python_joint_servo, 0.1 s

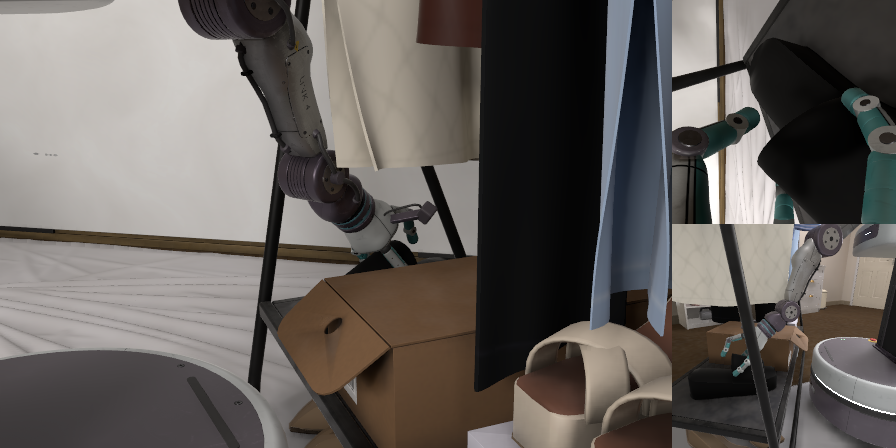R joints -23 119 42 -31 -170, 540 202 99, 71 30 -64, -65 -9 -76, 75, tips 0 -27 123, 46 27 127, -45 26 127. Torso joints 357. Camera 41 -628 407, 42 87 -26, 90 -44 -4
arm.servo_j([-0.401, 2.082, 0.728, -0.546, -2.971])
arm.gripper.move(0.075)
arm.move_thumb(0.000, -0.027, 0.123)
arm.move_index(0.046, 0.027, 0.127)
arm.move_middle(-0.045, 0.026, 0.127)
torso.move(0.357)

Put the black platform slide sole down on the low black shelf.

arm.servo_j([-0.400, 2.079, 0.734, -0.547, -2.972])
arm.gripper.move(0.079)
arm.move_thumb(0.000, -0.030, 0.123)
arm.move_index(0.050, 0.028, 0.128)
arm.move_middle(-0.047, 0.027, 0.128)
